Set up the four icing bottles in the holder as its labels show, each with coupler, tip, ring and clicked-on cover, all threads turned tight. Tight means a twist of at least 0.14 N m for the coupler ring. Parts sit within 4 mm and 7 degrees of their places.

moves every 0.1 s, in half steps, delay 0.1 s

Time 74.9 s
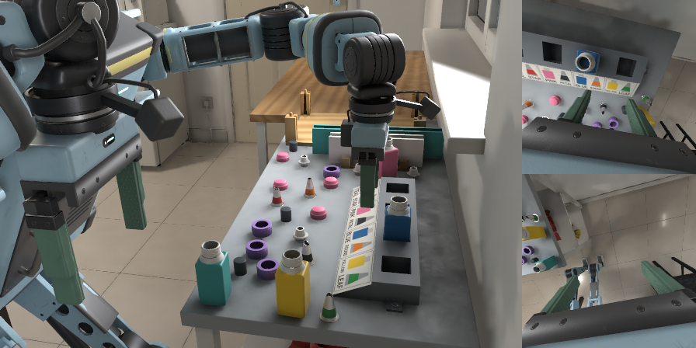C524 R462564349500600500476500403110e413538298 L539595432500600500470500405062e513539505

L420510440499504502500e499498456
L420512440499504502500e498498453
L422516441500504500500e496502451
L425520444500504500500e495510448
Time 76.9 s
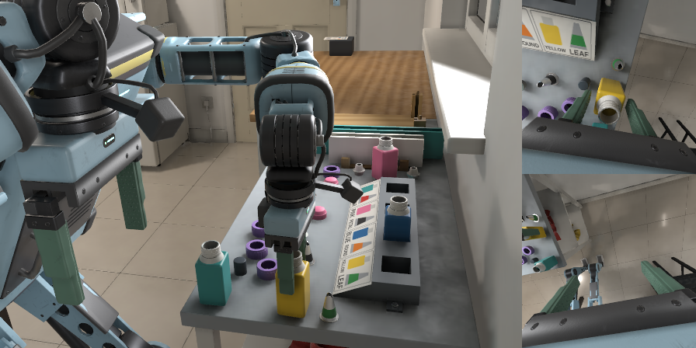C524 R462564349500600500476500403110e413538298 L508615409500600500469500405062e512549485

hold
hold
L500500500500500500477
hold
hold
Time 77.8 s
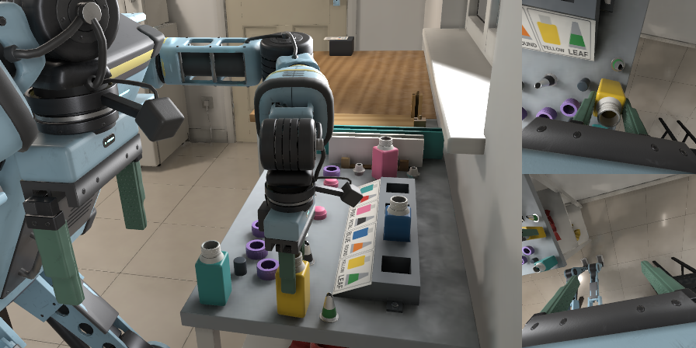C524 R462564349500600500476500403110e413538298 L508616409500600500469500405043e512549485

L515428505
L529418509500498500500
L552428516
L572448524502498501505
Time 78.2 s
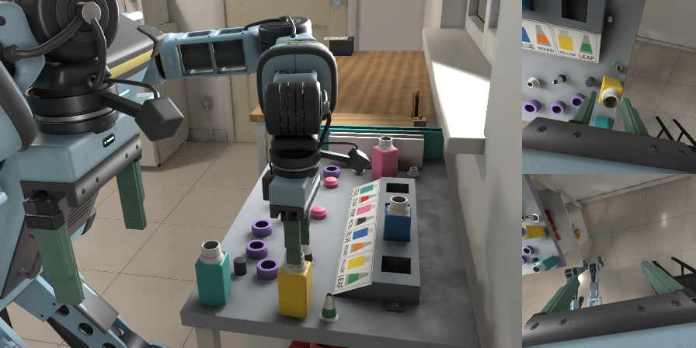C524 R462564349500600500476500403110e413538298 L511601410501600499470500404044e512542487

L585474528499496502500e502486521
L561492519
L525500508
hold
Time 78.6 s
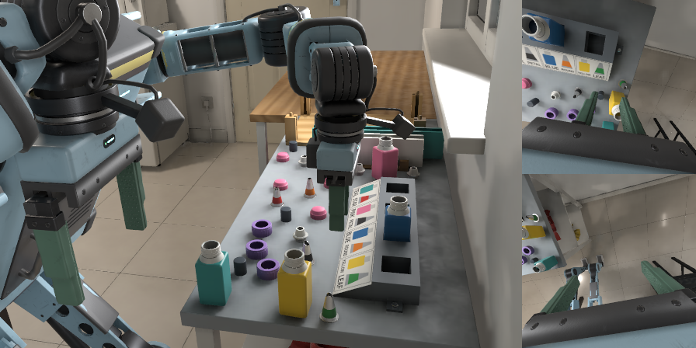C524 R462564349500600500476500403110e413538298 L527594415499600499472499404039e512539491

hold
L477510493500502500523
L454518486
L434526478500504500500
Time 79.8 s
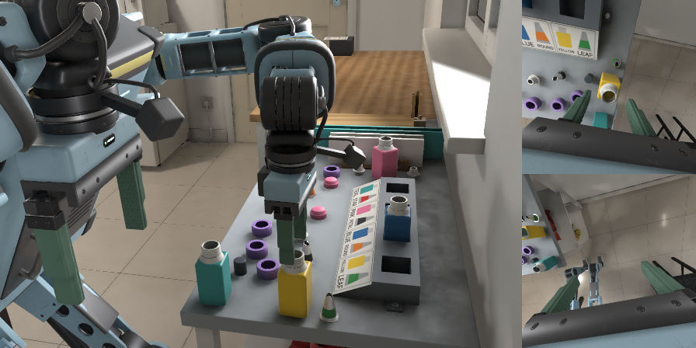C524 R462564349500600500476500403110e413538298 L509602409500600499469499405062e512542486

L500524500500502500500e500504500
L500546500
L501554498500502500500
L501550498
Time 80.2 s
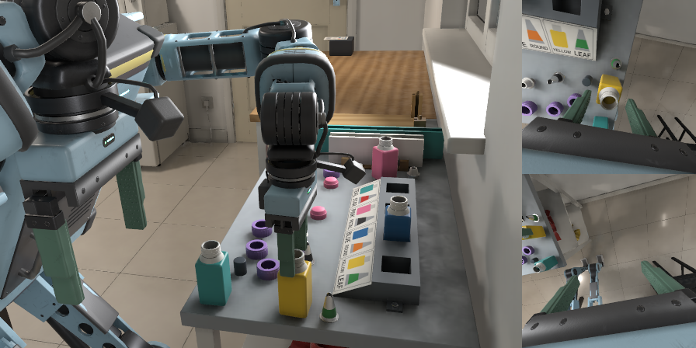C524 R462564349500600500476500403110e413538298 L509609409500600499468499405062e512544486

L500536500
L500522500
L500510500
hold
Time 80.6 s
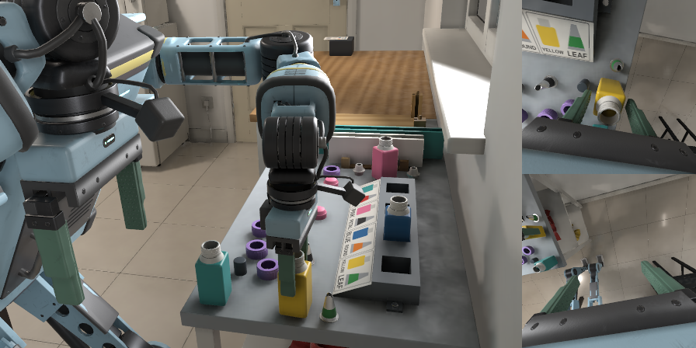C524 R462564349500600500476500403110e413538298 L509616409500600499467499405062e512549485

hold
L500500500500500500477
hold
hold
hold
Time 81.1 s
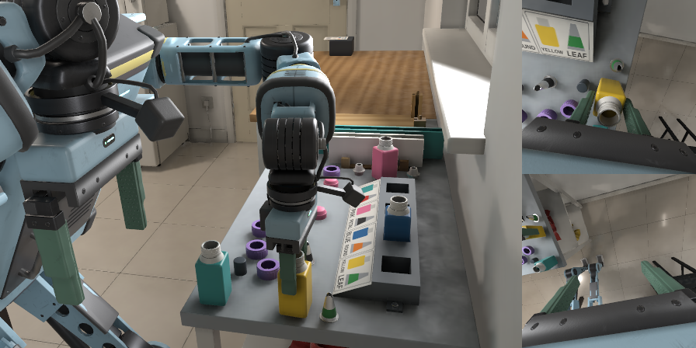C524 R462564349500600500476500403110e413538298 L509616409500600499468499405044e512549485

L500496500
L500476500500500500493
L504452501500498500504
L515430505e500460506
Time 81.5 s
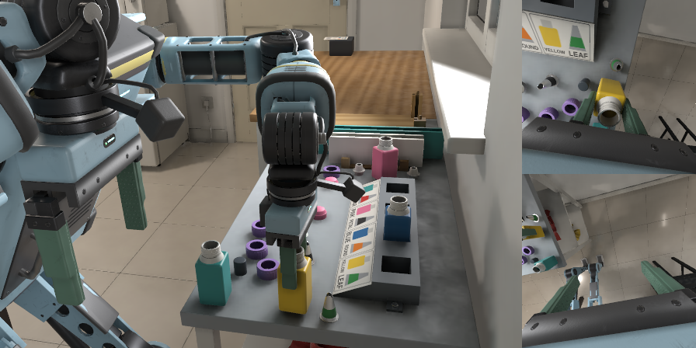C524 R462564349500600500476500403110e413538298 L509612409500600499468499405043e512548485

L528418511500498500500e500450515
L551424518500496500500
L570446524500496500500
L586472526500496500500
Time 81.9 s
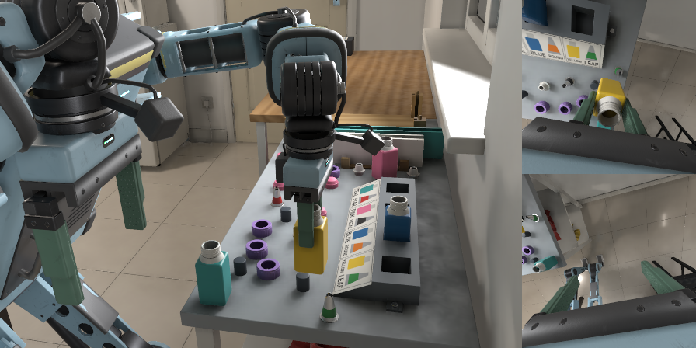C524 R462564349500600500476500403110e413538298 L517597412500600499470499405043e512540488

L592492528500496500500
L593508531
L589518529500498500500
L582530527500496500500e501516496
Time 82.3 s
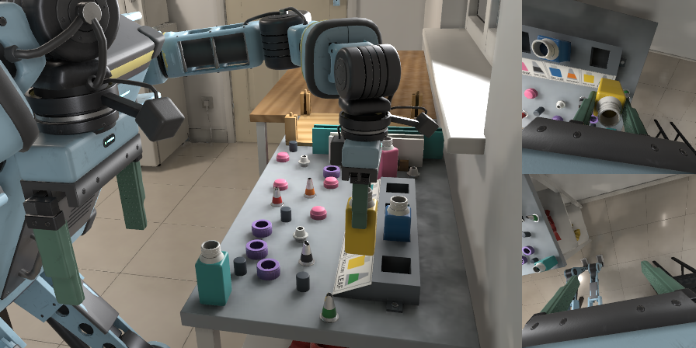C524 R462564349500600500476500403110e413538298 L537596418499600499472499404043e513540491

L569538521501496498500e500518492
L544538513e500518492
L518530503
L506514500
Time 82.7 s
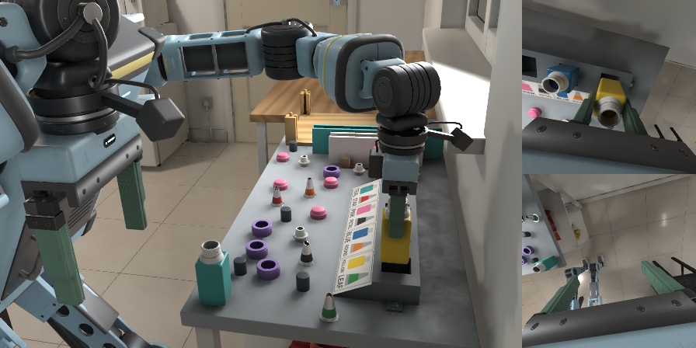C524 R463564349500600500476500403110e413539298 L549603422499600499474499403043e513545490

L500506500
hold
hold
L499504502
L499512502
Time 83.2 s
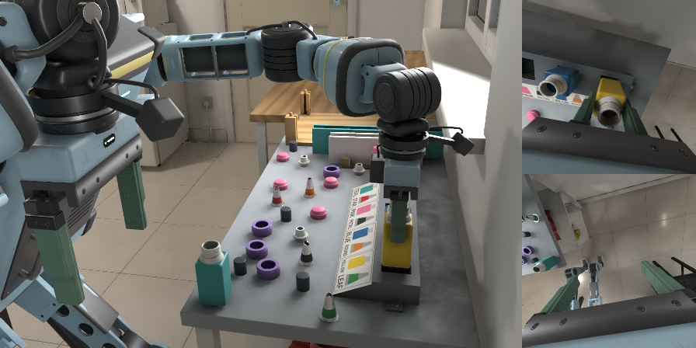C524 R462564349500600500476500403110e413539298 L550605422499600499474499403043e513546490

L500516500
L500518500
L498522499
L498526499
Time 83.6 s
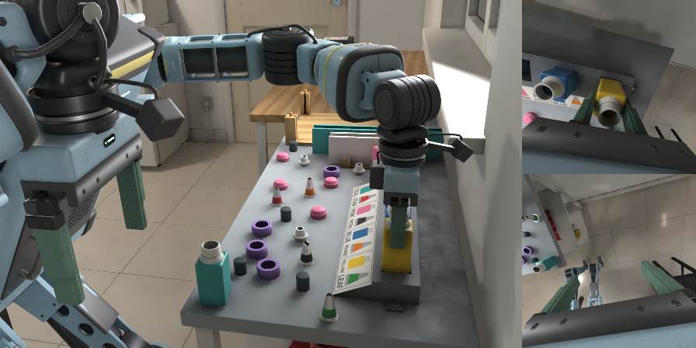C524 R462564349500600500476500403110e413539298 L550608422500600499474499403043e513547490

L500520500
L500514500
L500510500
L498508499
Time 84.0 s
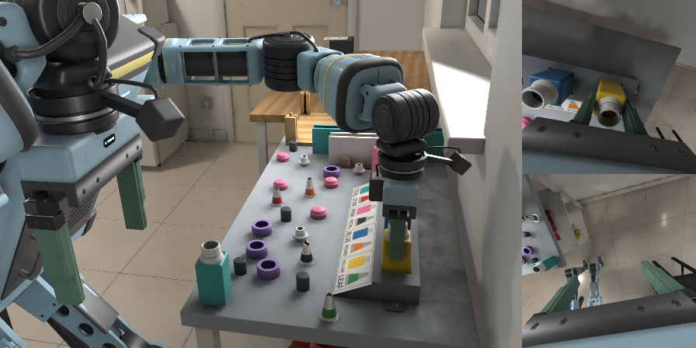C524 R462564349500600500476500403110e413539298 L550613422499600499474499403043e513550489

hold
hold
L500500500
hold
L500500500500500500512
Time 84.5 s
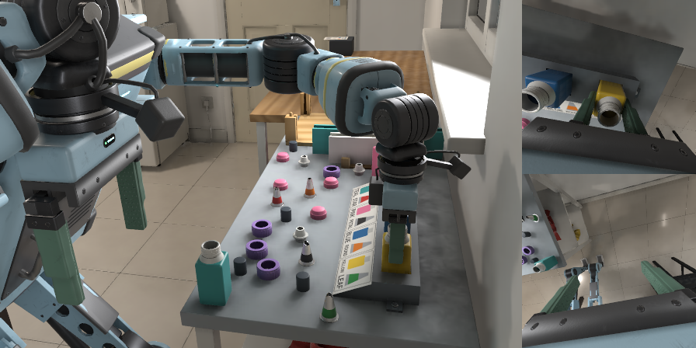C524 R462564349500600500476500403110e413539298 L550614422499600499474499403043e513551489

hold
hold
hold
L500496500
L498474501
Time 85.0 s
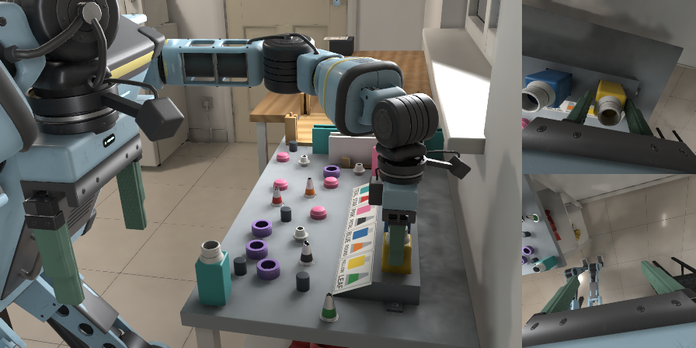C524 R462564349500600500476500403110e413539298 L550614422500600499474499403055e513551489

L489452501
L457454497e502468521
L418468496500500500507e503470532
L397482496e503482532
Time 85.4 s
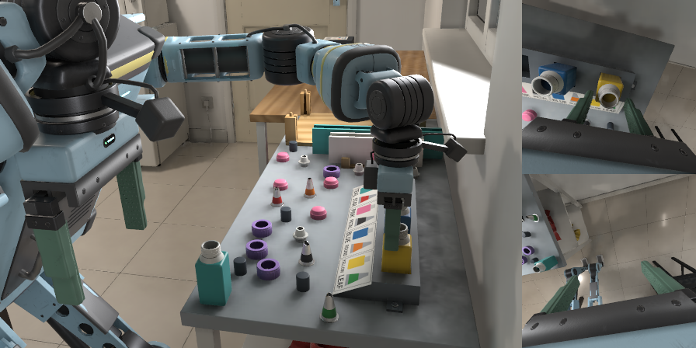C524 R462564349500600500476500403110e413539298 L545607422500600499474499403055e513546492

L395490495499498502500e501488523
L395494493e500488515
L394494493
L391498494
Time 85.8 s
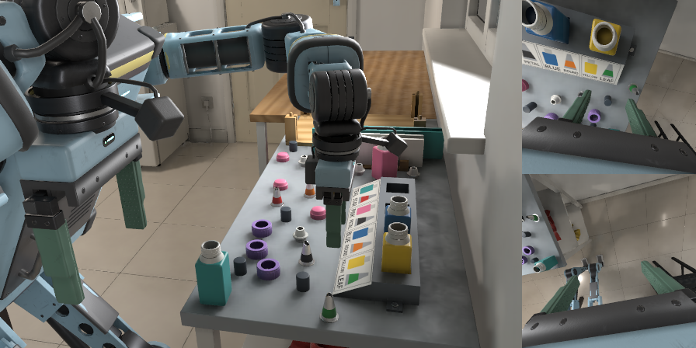C524 R462563349501600500476500403110e413538298 L523603421500600499475499403062e513543497

L393496494
L393496494
L393496494e496488472
L395496493502498501500e495486463
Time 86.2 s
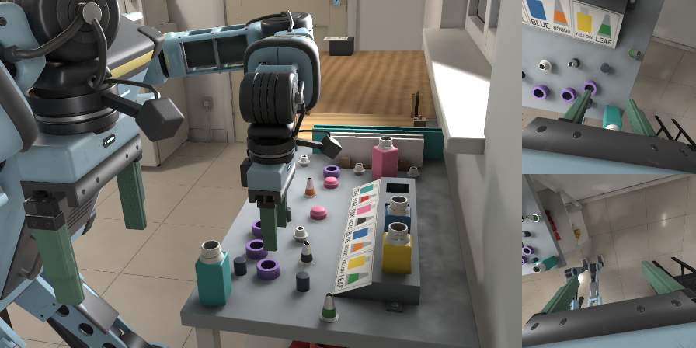C524 R462564349500600500476500403110e413538298 L499603420500600499475499403062e513542495

L406496494e495490463
L428498497e495496469
L454500499499500502500e497498482
L478500497
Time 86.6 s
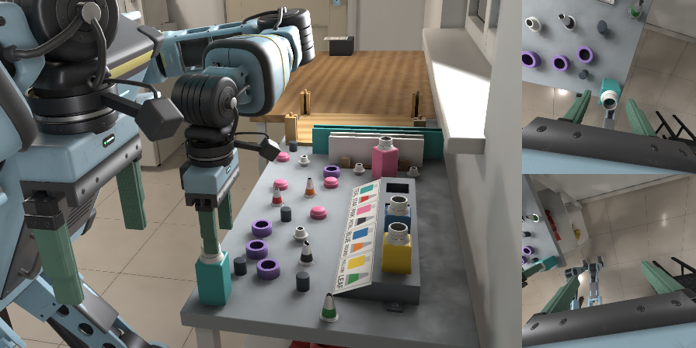C524 R462564349500600500476500403110e413538298 L479602418500600499476500403062e512539488

hold
hold
hold
L502524501500498500500
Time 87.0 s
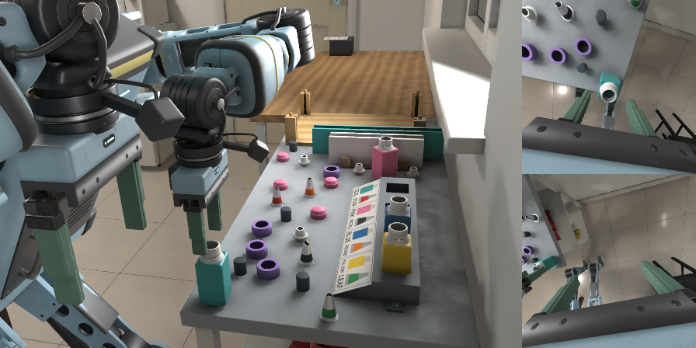C524 R462564349500600500476500403110e413538298 L477602418500600499476499403062e512539486

L504548499500496500500
L502556499
L502550499
L500536500
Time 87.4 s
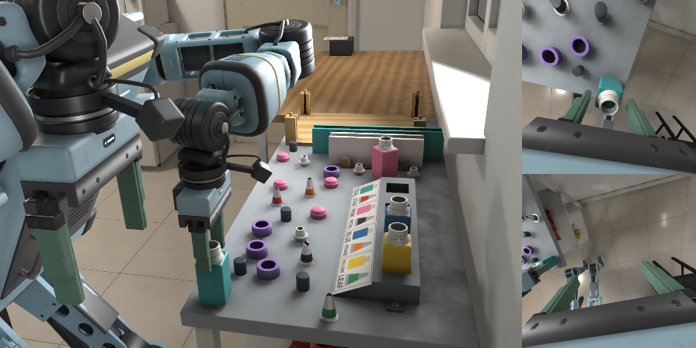C524 R462564349500600500476500403110e413538298 L477611418499600499478499403062e512544486

L500522500
L500510500
hold
hold
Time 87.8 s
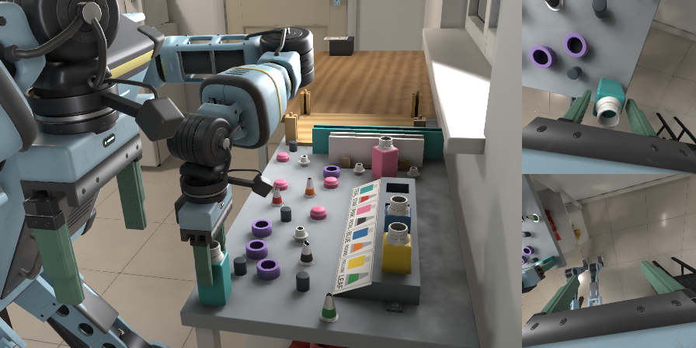C524 R462564349500600500476500403110e413538298 L477616418499600499478499403062e512548486

L500500500500500500477
hold
hold
hold
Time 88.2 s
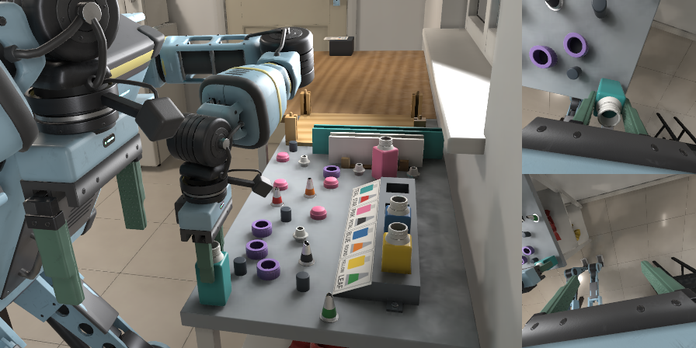C524 R462564349500600500476500403110e413538298 L477616418499600499478499403043e512548486

L502496501
L503474503500500500494
L510452507
L534442527e504462541
L557444547e507462573
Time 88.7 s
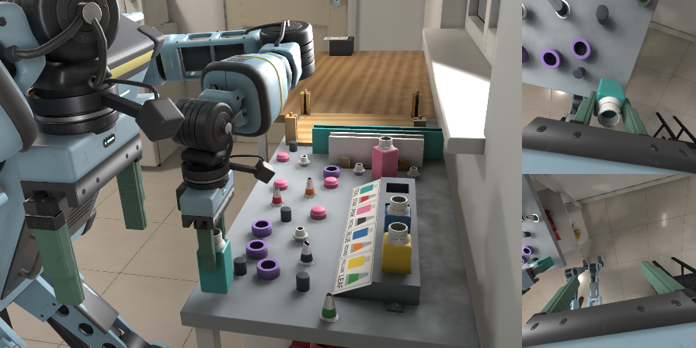C524 R462564349500600500476500403110e413538298 L479609419500600499477499403043e512545487

L572458560500502500500e505476587
L579476562e501492586
L581490564e496496587
L583494565
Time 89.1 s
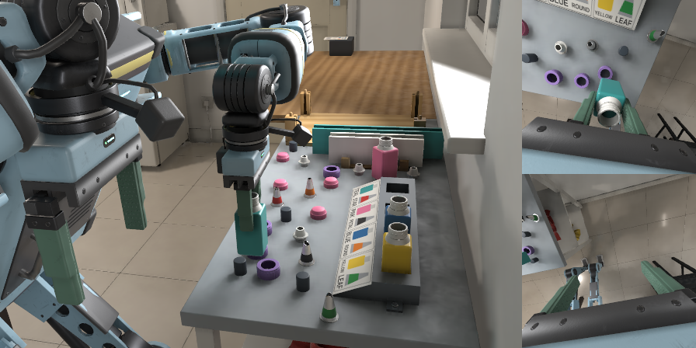C524 R462564349500600500476500403110e413539298 L495601432499600499477499403043e513540505

L584498568
L582500567
L583500565500502500500
L583500565
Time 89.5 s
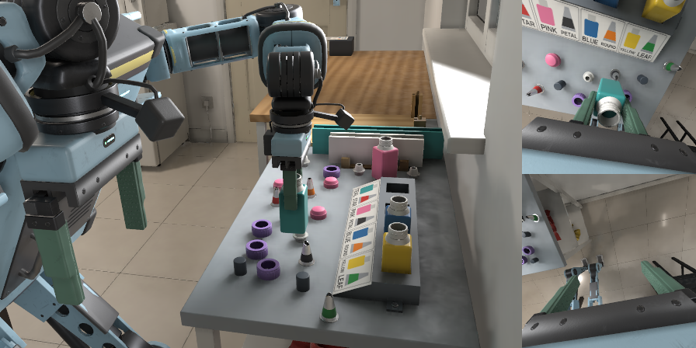C524 R462564349500600500476500403110e413538298 L513601447499600499476499403043e511541522

L583500565e483498547
L583500565501500498500
L583498565
L580500566
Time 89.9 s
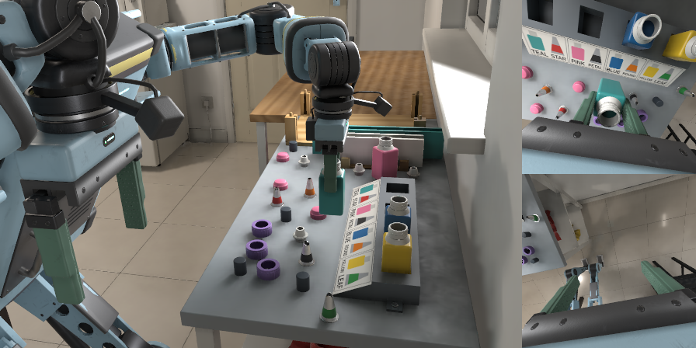C524 R462564349501600500476500403110e413538298 L531601461499600499476499403043e507541533

L583498565
L583500565
L581502564500502500500
L581504564e499500502
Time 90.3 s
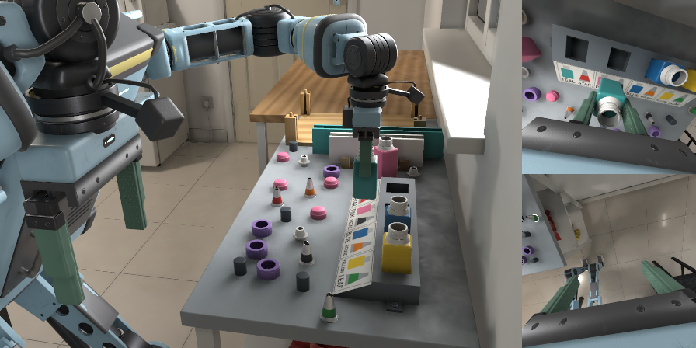C524 R462564349500600500476500403110e413538297 L549601476499600499475499403043e505543538

L579508564e504498493
L572510558
L553512539
L529518521501500498500
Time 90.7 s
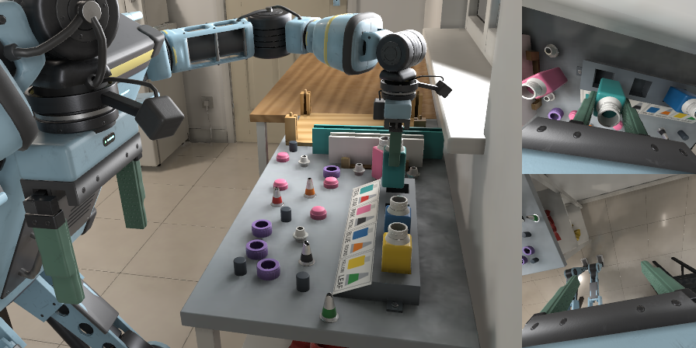C524 R462564349501600500476500403110e413538298 L566603489499600499475499403043e506544537

L512510508
hold
L500500500
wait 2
L496500499500502500500
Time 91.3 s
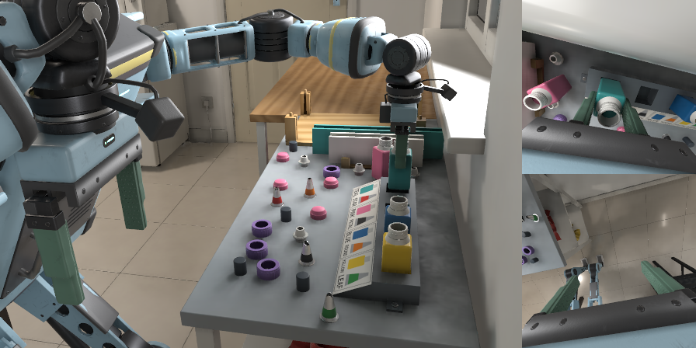C524 R462564349500600500476500403110e413538298 L568606491499600499475499403043e506546536

L494502498500504500500
L496506501
L498508499
L500514500
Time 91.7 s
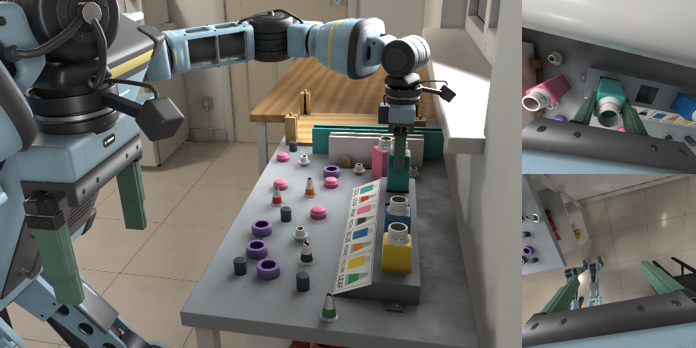C524 R462564349500600500476500403110e413538298 L567606491499600499473499404043e506546537

L500518500
L500522500
L501522498
L499518498
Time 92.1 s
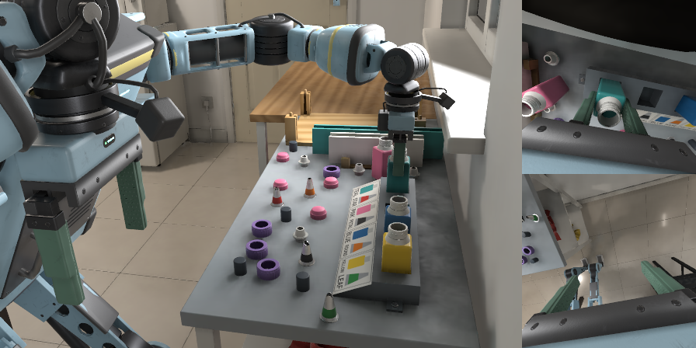C524 R462564349500600500476500403110e413538298 L567610491499600499473499404043e506548537

L500512500
L500508500
L500506500
L500504500
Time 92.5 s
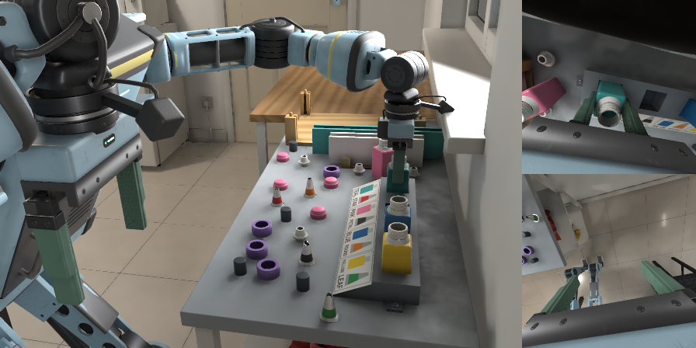C524 R462564349500600500476500403110e413538298 L567614491499600499473499404043e506550537

hold
hold
L500500500500500500512
hold
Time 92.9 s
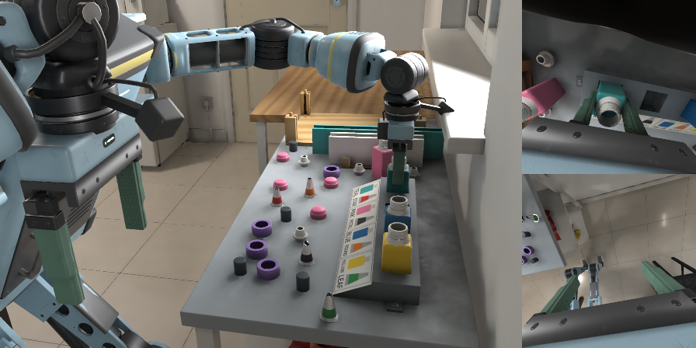C524 R462564349500600500476500403110e413538298 L567614491499600499473499404044e506550537

hold
hold
L500490500500496500500
L500470500500488500500
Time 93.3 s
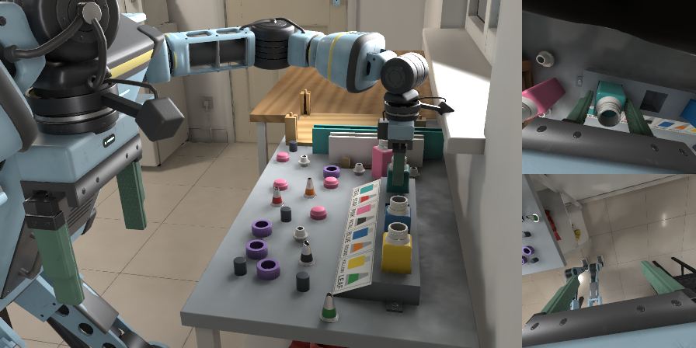C524 R462564349500600500476500403110e413538298 L567614491499600499473499404055e506550536

L500446506500478500500
L500428519500470500500e494466513
L502434540500466500507e487464523
L503456564500464500500
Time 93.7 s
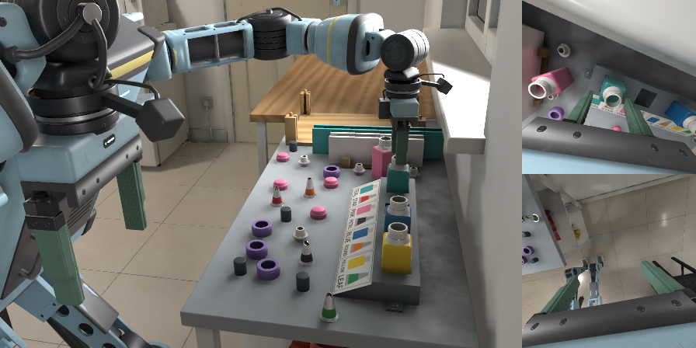C524 R462564349500600500476500403110e413538298 L568602494500600499491499400055e506545538

L505478581499464502500
L505498587499464502500
L503508587500464500500
L502516582502466501500
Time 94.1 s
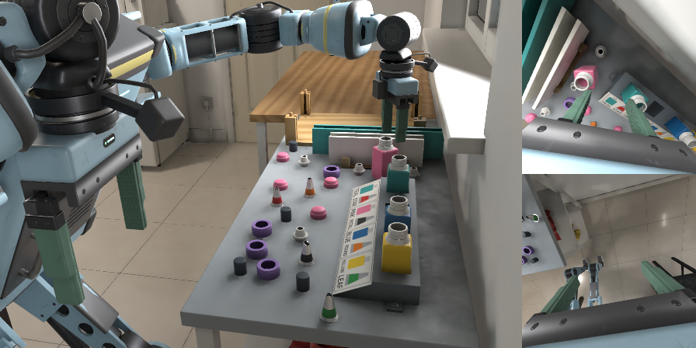C524 R462564349500600500476500403110e413538298 L568598511500600499519499402062e501543546

L503520564502474501500
L503522539500482500500
L501518517500490500500
L501510504
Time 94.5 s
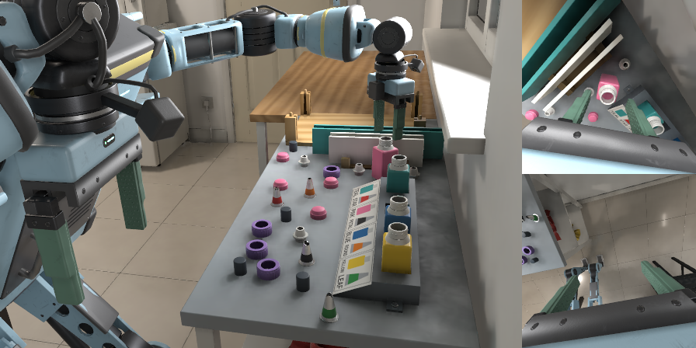C524 R462564349500600500476500403110e413538298 L569602523499600499536499407062e498545551

L500502500500498500500
hold
hold
L497500497
